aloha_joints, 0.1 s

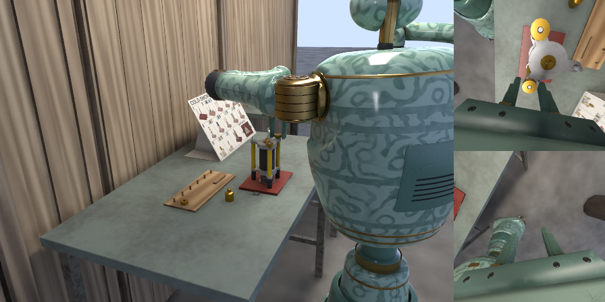R joints 132 64 -113 111 -110 114 -3, 421 -327 333, -1 0 -100, 17 -99 0, 48. L joints 95 25 -95 93 120 -103 54, 488 95 189, 0 1 -100, 72 69 1, 36. Torso joints 352. Base. Camera -775 661 654, 90 -26 -36, -29 -96 -4
[1.659, 0.442, -1.652, 1.628, 2.101, -1.794, 0.945, 0.32, 2.300, 1.111, -1.976, 1.938, -1.923, 1.994, -0.045, 0.44, 0.352, 0.000, 0.000, 0.000]

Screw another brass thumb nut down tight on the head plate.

[1.718, 0.435, -1.731, 1.627, 2.121, -1.719, 1.373, 0.32, 2.300, 1.110, -1.976, 1.938, -1.922, 1.994, -0.045, 0.44, 0.352, 0.000, 0.000, 0.000]
